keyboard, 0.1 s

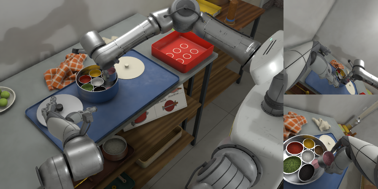R -130 839 1010, 11 99 -3, 29 0 96, 34, tips 13 16 134, 16 83 136, 7 48 68, -11 47 60. L -194 641 613, 18 30 94, 98 -2 -19, 104, tips 9 10 133, 25 -112 135, 6 -113 135, -11 -113 131. Base. Camera 966, 1 70 72, 100 -1 0

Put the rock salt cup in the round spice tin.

R> x15 thumb 0 -1 0 index 0 1 1
